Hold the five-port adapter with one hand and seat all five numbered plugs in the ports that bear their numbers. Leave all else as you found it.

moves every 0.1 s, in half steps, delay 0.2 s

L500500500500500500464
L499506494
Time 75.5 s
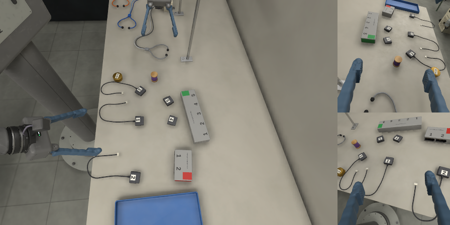C563 R444636303562568539545510411124e333603235 L495636414502557418400495493124e423603512

L496516483504500500500
L490536463507498500500
L485556444513498501500
L480574426516496501500
L477582415519496500500
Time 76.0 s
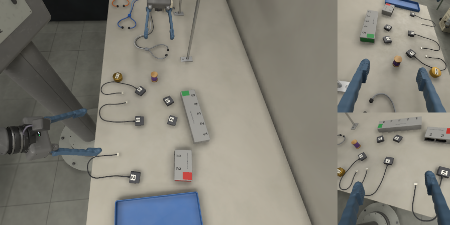C563 R444636303562568539545510411124e333603235 L494639411503558419400495493088e424605511

L478586409520496498500
L484582408522496499500
L503566408522496499500
L526544408521494501500
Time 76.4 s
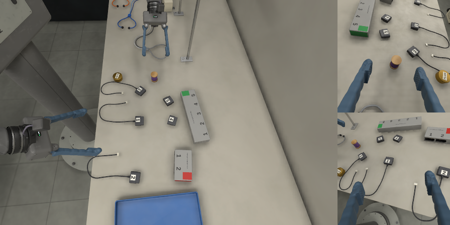C563 R444636303562568539545510411124e333603235 L491652398504566425401495491088e428613504

L554518409522494499500
L574498410522494499500
L588486411522496499500
L592482411522496499500e595484373
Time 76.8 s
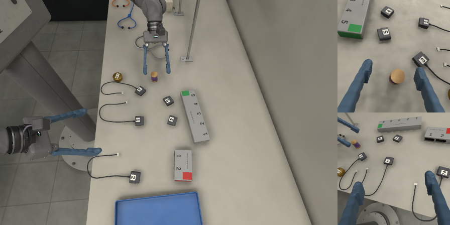C563 R445636303562568539545510411124e333603235 L494661382505575434401496487088e439621490

L595482411522496499500
L593482410522496499500
L592482411522494499500
L591482413520494498500
